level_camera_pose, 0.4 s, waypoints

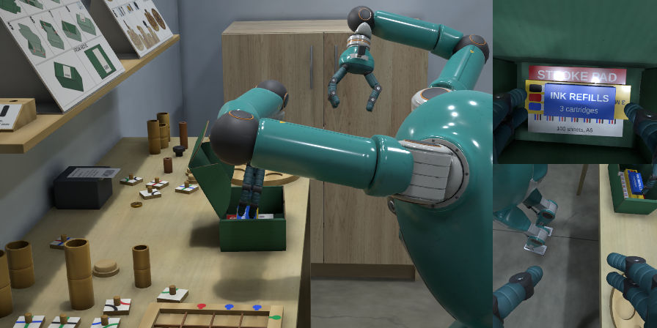R 256 425 1909, -16 82 -55, -98 -18 1, 69, tips 0 -44 145, 12 42 147, -12 43 147. L -13 563 1581, -23 97 -4, 2 4 100, 105, tips 0 63 145, 12 -59 146, -12 -60 146. Base. Camera 635, -1 29 96, 100 3 0
R564606727484582445402482501069t500500500i500500500m500500500 L497641645477597496502504600105t500500500i500500500m500500500 B500500500

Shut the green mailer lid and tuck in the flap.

L497637645477597496503505600104t500498500i500500501m500499500
